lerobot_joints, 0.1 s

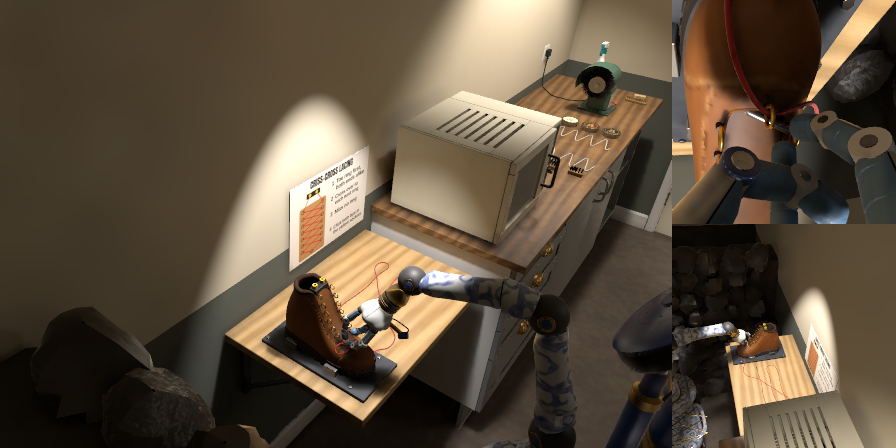R joints 37 13 42 90 7 49 -70, 604 59 916, 50 26 -82, 23 88 42, 21, tips 0 28 100, 12 7 147, -12 7 146. Torso joints 257. Base. Camera 121 1125 2038, 38 -75 -54, -87 -48 5
{"j1.pos": 36.6, "j2.pos": 12.6, "j3.pos": 42.5, "j4.pos": 90.0, "j5.pos": 7.1, "j6.pos": 49.3, "j7.pos": -70.4, "grip.pos": 15, "thumb_x.pos": 0.0, "thumb_y.pos": 28.3, "thumb_z.pos": 100.5, "index_x.pos": 11.6, "index_y.pos": 6.8, "index_z.pos": 146.5, "middle_x.pos": -11.5, "middle_y.pos": 6.6, "middle_z.pos": 146.2, "t1.pos": 256.5, "forward.pos": 0.0, "left.pos": 0.0, "turn_left.pos": 0.0}

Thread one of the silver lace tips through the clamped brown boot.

{"j1.pos": 36.5, "j2.pos": 12.6, "j3.pos": 42.1, "j4.pos": 91.5, "j5.pos": 7.6, "j6.pos": 47.0, "j7.pos": -68.9, "grip.pos": 15, "thumb_x.pos": 0.0, "thumb_y.pos": 28.3, "thumb_z.pos": 102.4, "index_x.pos": 11.7, "index_y.pos": 6.7, "index_z.pos": 146.5, "middle_x.pos": -11.7, "middle_y.pos": 6.6, "middle_z.pos": 146.1, "t1.pos": 256.6, "forward.pos": -0.1, "left.pos": 0.0, "turn_left.pos": 0.0}
